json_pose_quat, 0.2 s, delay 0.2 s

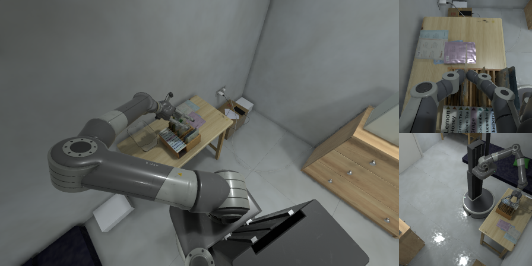R 628 -53 247, 21 -63 -75, -96 -27 -5, 0, tips 0 -11 177, 30 118 162, 0 11 180, -30 118 162. Base. Head -28 55. Camera 4 123 932, 51 -27 -82, -47 -88 0
{"arm": {"position": [0.628, -0.053, 0.247], "rotation": [0.197, 0.740, -0.571, 0.296], "gripper": 0.000, "thumb": [0.000, -0.011, 0.177], "index": [0.030, 0.118, 0.162], "middle": [0.000, 0.011, 0.180], "ring": [-0.030, 0.118, 0.162]}, "base": [0.000, 0.000, 0.000], "head": [-0.488, 0.959]}

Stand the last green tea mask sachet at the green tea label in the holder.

{"arm": {"position": [0.632, -0.064, 0.239], "rotation": [0.196, 0.740, -0.571, 0.296], "thumb": [0.000, -0.007, 0.175], "index": [0.030, 0.118, 0.163], "middle": [0.000, 0.004, 0.177], "ring": [-0.030, 0.118, 0.163]}, "head": [-0.486, 0.960]}
